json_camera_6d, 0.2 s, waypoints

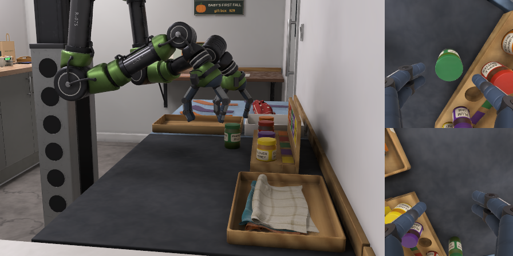R 38 -32 1248, 0 98 22, -93 -7 35, 72, tips 0 -45 145, 12 44 146, -12 44 147. L 139 -46 1518, 0 98 21, 98 -4 19, 74, tips 0 46 145, 12 -45 146, -12 -45 147. Base. Camera 399, 0 -98 -21
{"right": {"position": [0.038, -0.032, 1.248], "rotation": [-0.359, 0.203, -0.911, -0.934, -0.075, 0.351], "gripper": 0.072, "thumb": [0.000, -0.045, 0.145], "index": [0.012, 0.044, 0.146], "middle": [-0.012, 0.044, 0.147]}, "left": {"position": [0.139, -0.046, 1.518], "rotation": [-0.192, -0.208, 0.959, 0.981, -0.044, 0.187], "gripper": 0.074, "thumb": [0.000, 0.046, 0.145], "index": [0.012, -0.045, 0.146], "middle": [-0.012, -0.045, 0.147]}, "base": [0.000, 0.000, 0.000]}

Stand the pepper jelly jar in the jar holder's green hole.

{"right": {"position": [0.038, -0.032, 1.248], "rotation": [-0.359, 0.203, -0.911, -0.934, -0.075, 0.351], "gripper": 0.073, "thumb": [0.000, -0.046, 0.145], "index": [0.012, 0.045, 0.146], "middle": [-0.012, 0.044, 0.147]}, "left": {"position": [0.140, -0.031, 1.522], "rotation": [-0.192, -0.208, 0.959, 0.981, -0.044, 0.187], "gripper": 0.074, "thumb": [0.000, 0.046, 0.145], "index": [0.012, -0.045, 0.146], "middle": [-0.012, -0.045, 0.147]}, "base": [0.000, 0.000, 0.000]}
